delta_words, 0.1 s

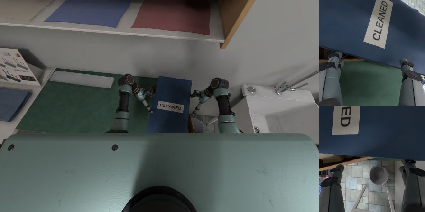R 240 705 326, -39 91 -9, 6 13 99, 126, tips 0 -75 145, 12 75 146, -12 74 147. L -54 673 323, 56 81 -18, 0 -21 -98, 126, tips 0 75 146, 12 -75 146, -12 -74 146. Base. Head 0 66. Camera 819, 0 91 41, 100 0 0

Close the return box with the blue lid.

R left 1 down 8 near 1 tipnear 1 ccw 1 tipleft 1t500500500i500498501m500500500 L right 1 down 4 tipnear 1 tipleft 1t500500500i500503501m500501500 B500500500
